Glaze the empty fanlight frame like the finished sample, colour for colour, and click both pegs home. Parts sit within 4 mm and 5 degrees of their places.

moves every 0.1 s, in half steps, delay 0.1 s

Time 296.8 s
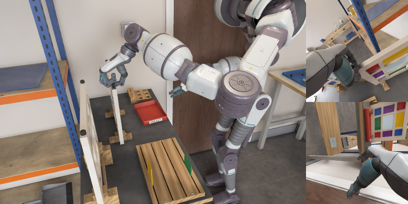C532 R542699605456568558421501438119t521486652i530630654m506630654e694645621 L454616471498600497597502526000t527452630i529436632m509445578e562590402

Lt498509502i498487503m500501513
Lt497510503i497486504
Li498486503m500502507
Lm500499505
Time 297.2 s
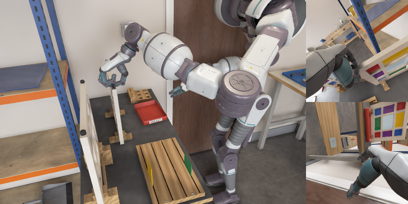C532 R542699605456568558421501438119t521486652i530630654m506630654e694644621 L454615470498600497596503526005t524460633i526424635m509446590e563589402

Lt500501500i500499500m500499504
Li500502500m500499502
Li500503500
L502498500
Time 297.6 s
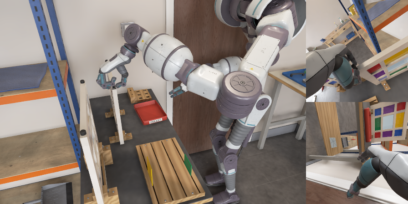C532 R542699605456568558421502438119t521486652i530630654m506630654e694645621 L454616470498600497596502526008t524462633i526421636m509446594e563589402

L500492498m500500499
L500484498
L500478500e496484498
L500480502
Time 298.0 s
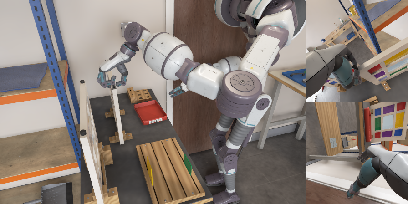C532 R542699605456568558421502438119t521486652i530630654m506630654e694645621 L454613470498600497596502526008t524462633i526422636m509446593e562588401

L500488502
hold
hold
hold
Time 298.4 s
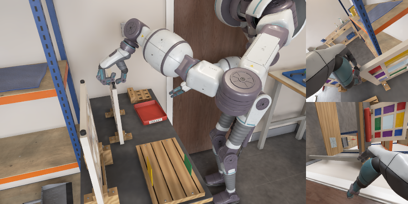C532 R542699605456568558421502438119t521486652i530630654m506630654e694644621 L454611470498600497596502526008t524462633i526422636m509446593e562587401

Lt500497500i500504500
L500500500502500500500t500496500i501505500
L500500498502500502500t500496500i501506500
L500500498502500504500t500501500i501506500
L500502498t501492496i501509495m500500498
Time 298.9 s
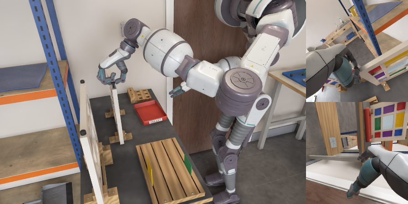C532 R542699605456568558421502438119t521486652i530630654m506630654e694645621 L454611470497600498596503526003t524459634i527426636m509446593e563587401

L500502500502500502500t503482490i504517489m500501496
L500502500502500502500t504473484i505523483
L500502500t504475486i502522485m500500496
L502508500500502502500t505478489i496520487m500500496
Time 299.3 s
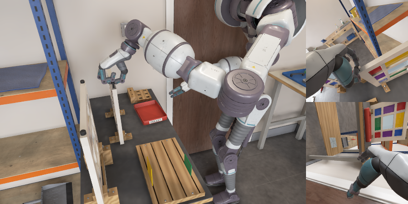C532 R542699605456568558421502438119t521486652i530630654m506630654e694645621 L453612470496600499596505526000t522455630i533430634m509446589e563588400

L502514500t507482492i501519490m500500496
L502522500500500500500t506485494i501516492m500500496
L500530498t507482492i503518490m500500496
L500534498t506480491i502520488m500500496
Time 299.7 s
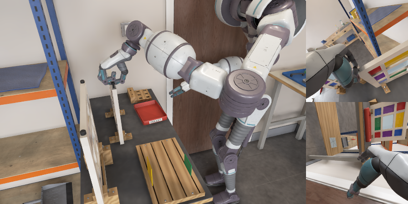C532 R542699605456568558421502438119t521486652i530630654m506630654e694644621 L454613470494600499596506526000t522455630i533430634m509446584e564589400

L500532498t507479491i498521487m500500496
L500528492t504478489i503522487m500499497
Lt502479489i503518490
Li504518489m500499499
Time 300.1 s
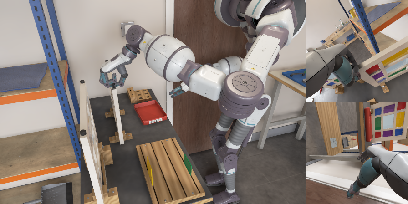C532 R542699606456568558421502438119t521486652i530630654m506630654e694644621 L453616471495600499597505525000t526451630i529436631m509445579e564590401

Li504519489
Lt502478487i504520488
hold
hold
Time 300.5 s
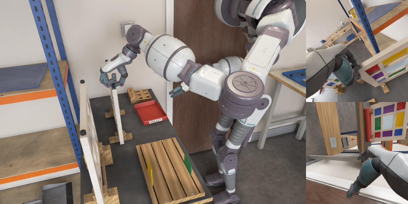C532 R542699605456568558421502438119t521486652i530630654m506630654e694644621 L453616471494600499597506525000t526450631i528436632m509445578e564590401

L500506488t503477486i505520487
L500500488
L500496486
L502494486i505521486
L502494488t503476485
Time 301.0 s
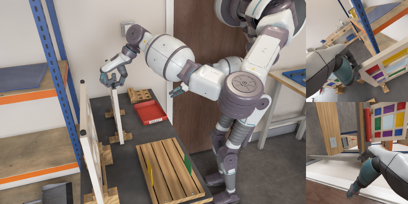C532 R542699605456568558421502438119t521486652i530630654m506630654e694645621 L453616471495600499597505525000t526450632i528436633m509445578e564590401

L502494488
Li505521485
hold
Li505522485
